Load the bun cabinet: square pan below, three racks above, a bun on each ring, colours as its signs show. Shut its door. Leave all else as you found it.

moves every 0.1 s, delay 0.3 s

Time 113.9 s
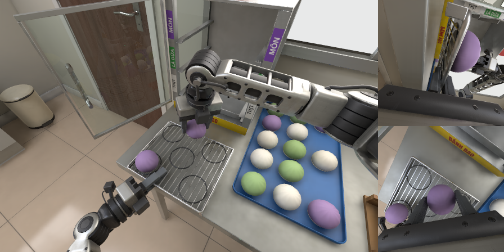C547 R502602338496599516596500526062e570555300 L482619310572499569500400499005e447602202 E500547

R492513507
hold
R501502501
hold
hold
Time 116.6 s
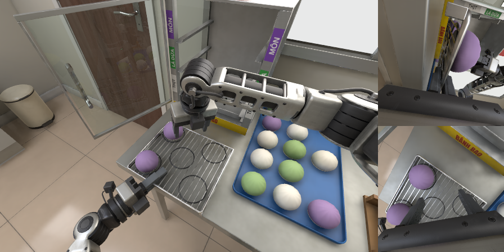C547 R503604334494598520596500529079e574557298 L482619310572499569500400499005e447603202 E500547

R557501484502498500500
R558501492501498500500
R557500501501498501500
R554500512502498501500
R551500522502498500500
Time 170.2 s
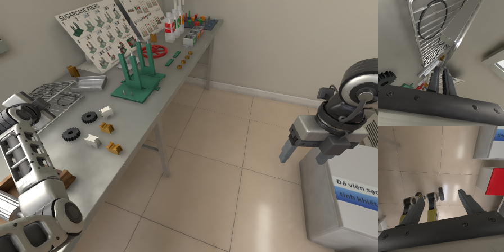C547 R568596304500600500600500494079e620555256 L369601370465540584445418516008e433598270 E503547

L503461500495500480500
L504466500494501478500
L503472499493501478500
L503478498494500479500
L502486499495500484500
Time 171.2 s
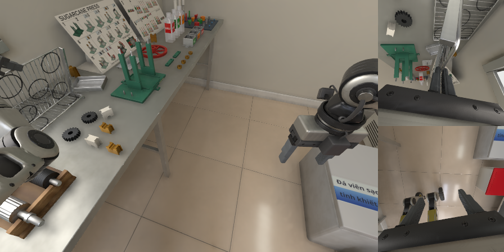C547 R568596304500600500600500494079e620555256 L372567369499567574409469527005e421572294 E503547

L500499500500500500513
hold
hold
hold
L499503501499500501500
L499505502496499501500
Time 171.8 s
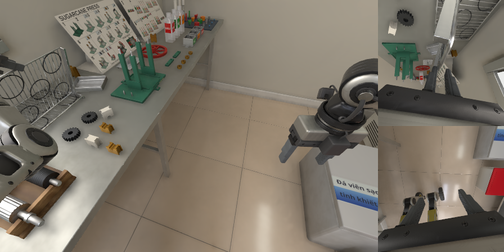C547 R568596304500600500600500494079e620555256 L372566369499567574409470527018e421571294 E503547

L498509503491497502500
L497512505487495504500
L496514505485495505500
L496514505484495505500
L496514505484495505500
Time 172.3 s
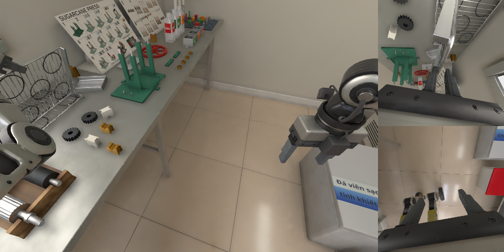C547 R568596304500600500600500494079e620555256 L371570370495574567409470527018e420570295 E503547

L496514505484494505500
L497512504487495505500
L498508503490497503500
L499505501494498502482
hold
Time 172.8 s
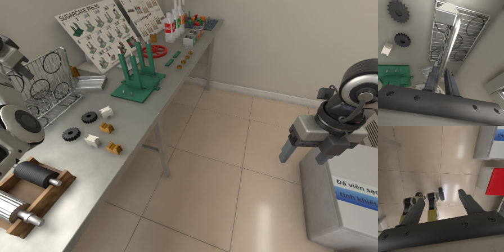C547 R568596304500600500600500494079e620555256 L369577373482589541409469527018e418562298 E503547

L500501500
hold
L500498500500500501500
L500495500501500503500
L501491500502501507500
L503489500504503512500
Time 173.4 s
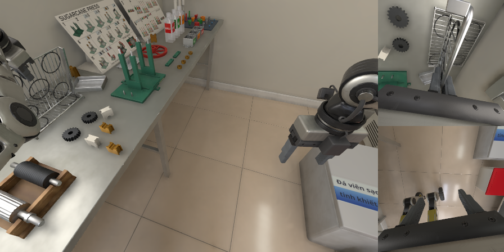C547 R568596304500600500600500494079e620555256 L369579373479592534409469527005e417558299 E503547

L505489500506504516500
L507491499508505519500
L509493498509507520500
L511495498508508520500e505536477
L515497496508509519500
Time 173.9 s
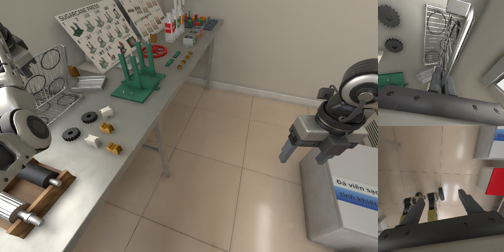C547 R568596304500600500600500494079e620555256 L370575373465585540417452528005e421566297 E503547

L520499493509511516500
L528500489509513511500
L534502484509515508500
L539503481509516505500e507530460
L542505479509517503500e505527458
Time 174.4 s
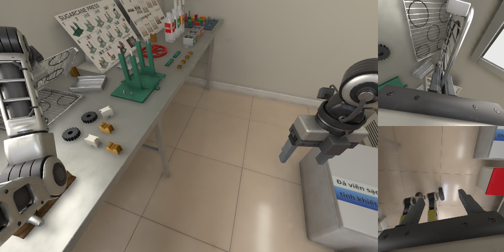C547 R568596304500600499600500494079e620555256 L378573371447560560444422529005e424585284 E503547

L543505478509518503500
L544505477508519503500
L544504477508519502500
L544505477509518502500e500511453
L545505477509518502500
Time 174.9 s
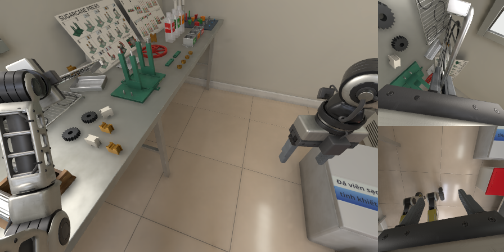C547 R568596304500600499600500494079e620555256 L399576360465544583462413530005e428601262 E503547

L545505477508519502500
L546505478509519502500
L547505480509519502500
L548506481509520502500e481492464
L548506481509520503500e474488470
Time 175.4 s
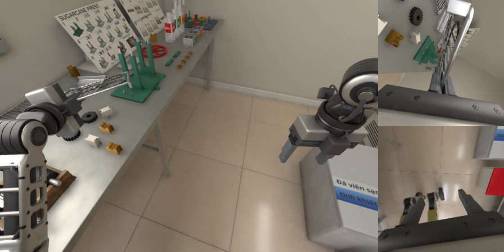C547 R568596304500600500600500494079e620555256 L424579347497529596476407528005e428607237 E503547

L548506479509520503500
L547506478509519502500
L545506476508518502500
L544506473508518502500
L542506470508518502500
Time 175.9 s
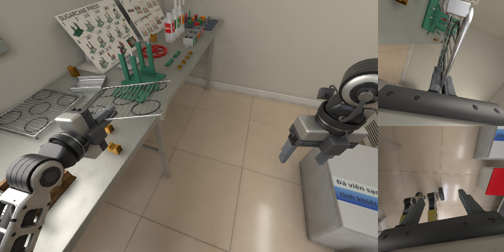C547 R568596304500600500600500494079e620555256 L450582336532514594489402518005e417602219 E503547

L540506468508517502500
L536506469507516502500
L531505473506514502500
L524504479505511501500
L516502486504508501500
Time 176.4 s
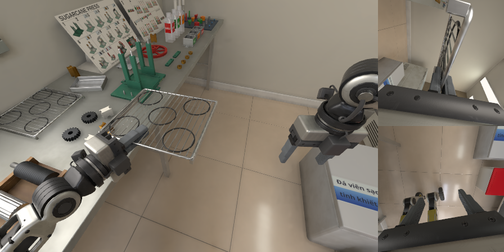C547 R568596304500600500600500494079e620555256 L474586320562502579497400506005e401592217 E503547

L509501492
hold
L501499499501501499500
hold
L500500501501500499500
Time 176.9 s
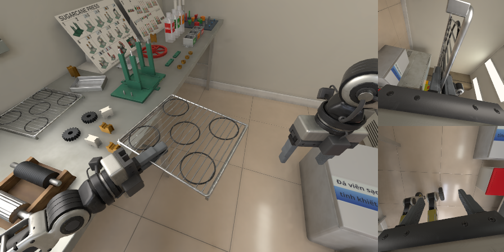C547 R568596304500600500600500494079e620555256 L486588309575499566500400499005e392587223 E503547

hold
L500499500
B499500502
B496500508
B493500516
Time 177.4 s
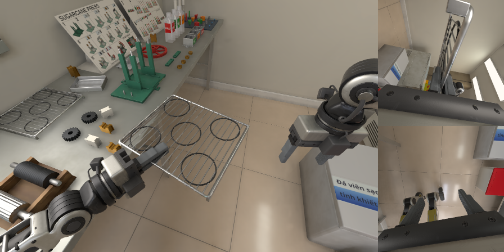C547 R568596304500600500600500494079e620555256 L486588309575498566499400498005e392587223 E503547

B490500525
B487500534
R499500500 B484499542
L499499499 B482499549
B479499555
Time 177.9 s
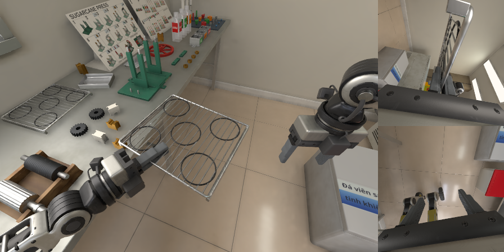C547 R568596304500600500600500494079e620555256 L486588309575498566499400498005e392586223 E503547

B477499561
B474498567
R500500500 B473498571
B471498575
B470498578
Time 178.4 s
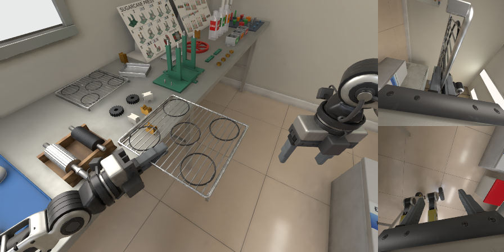C547 R568596304500600499600500494079e620555256 L485588309575498566499400498005e392586223 E503547

B469498580
R500499500 B469498581
L500499500 B469497582
R500500500 B470497581
B470498579
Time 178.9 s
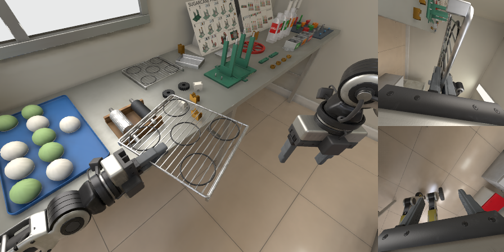C547 R568596304500600499600500494079e620555256 L485588309575498566499400498005e392586223 E503547

B471498576
B472498572
B474498568
B476499563
B479499557
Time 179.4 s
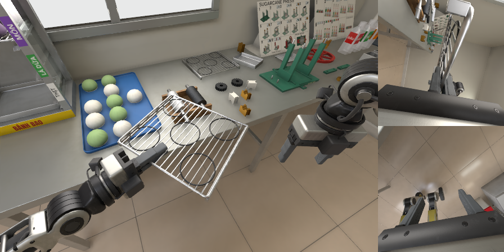C547 R568596304500600499600500494079e620555256 L485588309575498566499400498005e392586223 E503547

B481499550
B483499543
L501499500 B486500536
B490500528
R501500500 L501499501 B493500519
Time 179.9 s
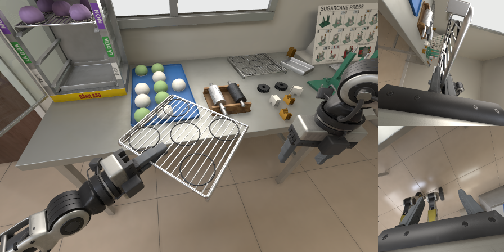C547 R568596304500600499600500494079e620555256 L485588309575498566499400498005e391586223 E503547

B496500510
R501500499 L501499500
hold
hold
hold
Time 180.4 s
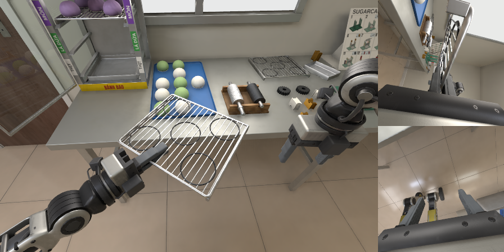C547 R568596304500600500600500494079e620555256 L486588309575498566499400498005e392586224 E503547

hold
B505500506
B513500517
L500500501 B524501530
L499500501 B533501542
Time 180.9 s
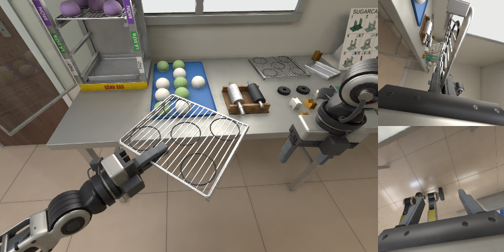C547 R568596304500600500600500494079e620555256 L486588309575498566499400498005e392586224 E503547

R499500501 B542502552
R499500501 B548503561
B554503568
R499500501 B557503573
B559504575
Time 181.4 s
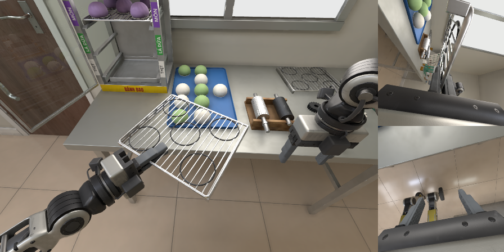C547 R568596304500600500600500494079e621555251 L485588309575498566500400498005e391586223 E503547

B559505575
L499499500 B557504572
B553503568
B548503561
B542502553
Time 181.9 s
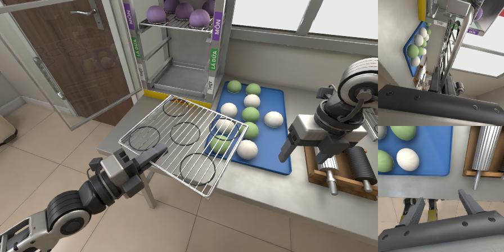C547 R568596304500600499600500494079e621555250 L485588309575498566500400498005e391586223 E503547

B533502542
B524501531
L501498498 B514500518
R501500498
L502499499
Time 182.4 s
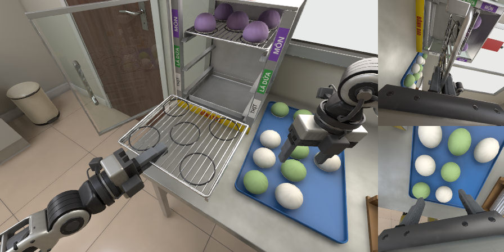C547 R568596304500600499600500494079e620555253 L485588309575499566499400498005e391586223 E503547

hold
hold
hold
hold
R506506501502498500500 L500504500
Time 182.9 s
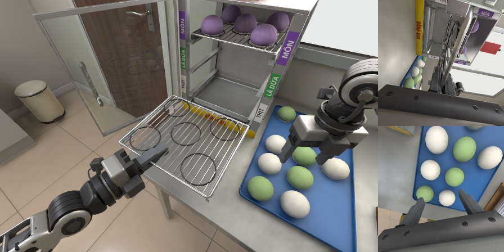C547 R568596304500600500600500494079e620555256 L486588309575498566499400498005e392586223 E503547

R513514503505496500500 L500509500
R522524504509493500500 L501515500
R527529505511491501500 L502521500
R524525504509492501500 L502528500
R517517503507494500500 L502533500500501500500
